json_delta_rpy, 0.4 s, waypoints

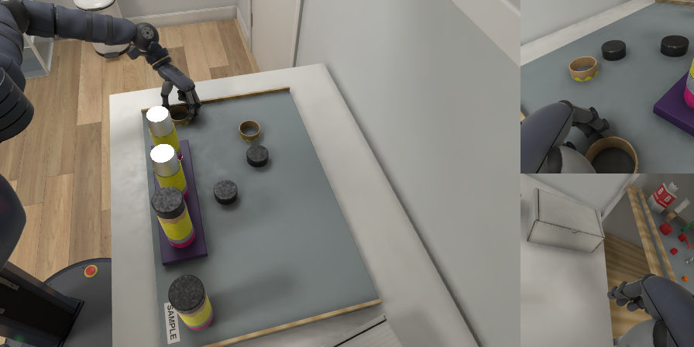R 465 -197 253, 0 0 -100, 100 0 0, 96, tips 15 -12 123, 21 106 124, 4 106 125, -13 107 122, -28 104 102. L 233 554 33, 0 -47 -88, -100 0 0, 53, tips 15 -14 124, 24 -81 125, 6 -82 125, -10 -40 63, -21 -39 57. Base. Camera 604 -95 772, -11 56 -83, 98 22 2

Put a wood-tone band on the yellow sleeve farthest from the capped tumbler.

{"right": {"position": {"x": 0.2, "y": -0.1, "z": -0.1}}, "left": {"position": {"x": -0.1, "y": 0.3, "z": 38.4}, "rotation": {"roll": 0.4, "pitch": 0.3, "yaw": -0.7}, "grip": 0.40, "thumb": {"thumb_x": 0.9, "thumb_y": -12.5, "thumb_z": -2.1}, "index": {"index_x": 0.0, "index_y": 8.1, "index_z": -1.1}, "middle": {"middle_x": 0.0, "middle_y": 8.0, "middle_z": -1.0}, "ring": {"ring_x": 0.0, "ring_y": 0.0, "ring_z": -4.0}, "little": {"little_x": 0.6, "little_y": -1.2, "little_z": -3.4}}, "base": {"forward": -0.1, "left": 0.0, "turn_left": 0.0}}
